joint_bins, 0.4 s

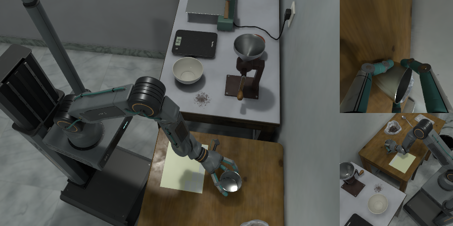R joints -10 51 115 22 -49 40, 703 89 54, 83 4 -56, 51 -47 72, 66, tips 0 -16 147, 16 10 148, -76 44 143. Torso joints 523. Camera 697 -364 1246, -25 45 -86, 91 41 -5

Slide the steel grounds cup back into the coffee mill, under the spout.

94 125 140 153 116 129 91 128 128 128 128 128 128 128 128 128 128
